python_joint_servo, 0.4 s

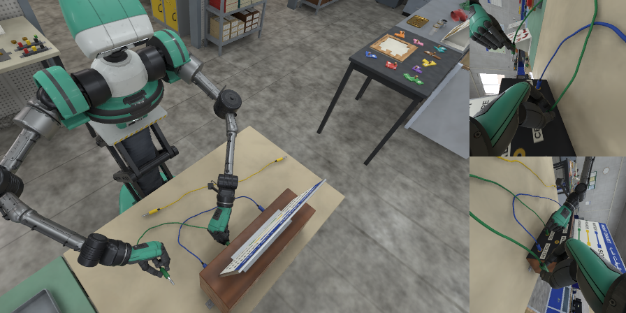R joints 62 64 -66 89 111 -41 -99, 589 -271 144, 64 0 -77, -1 100 0, 2, tips 15 34 124, 16 58 126, 6 45 65, -10 43 58, -22 41 53. L joints 70 18 -85 65 74 -26 -55, 634 -43 53, 61 0 -79, -2 100 -2, 0, tips 16 -39 125, 16 -55 126, 7 -45 62, -10 -43 56, -22 -42 51. Torso joints 306. Base. Camera 843 -329 991, -38 49 -78, 71 70 9
right.servo_j([1.090, 1.124, -1.157, 1.551, 1.935, -0.722, -1.722])
right.gripper.move(0.002)
right.move_thumb(0.015, 0.034, 0.124)
right.move_index(0.016, 0.058, 0.126)
right.move_middle(0.006, 0.045, 0.065)
right.move_ring(-0.010, 0.043, 0.058)
right.move_little(-0.022, 0.041, 0.053)
left.servo_j([1.216, 0.312, -1.488, 1.138, 1.285, -0.459, -0.966])
left.gripper.move(0.000)
left.move_thumb(0.016, -0.039, 0.125)
left.move_index(0.016, -0.055, 0.126)
left.move_middle(0.007, -0.045, 0.062)
left.move_ring(-0.010, -0.043, 0.056)
left.move_little(-0.022, -0.042, 0.051)
torso.move(0.306)
base.move(0.000, 0.000, 0.000)

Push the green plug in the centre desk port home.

right.servo_j([1.087, 1.120, -1.158, 1.546, 1.936, -0.721, -1.727])
right.gripper.move(0.000)
right.move_thumb(0.016, 0.041, 0.122)
right.move_index(0.016, 0.050, 0.123)
right.move_middle(0.006, 0.045, 0.064)
right.move_little(-0.021, 0.041, 0.053)
left.servo_j([1.263, 0.389, -1.505, 1.307, 1.172, -0.507, -0.785])
left.gripper.move(0.020)
left.move_thumb(0.015, -0.022, 0.125)
left.move_index(0.015, -0.071, 0.126)
left.move_middle(0.006, -0.044, 0.073)
left.move_ring(-0.010, -0.041, 0.062)
left.move_little(-0.021, -0.040, 0.058)
torso.move(0.308)
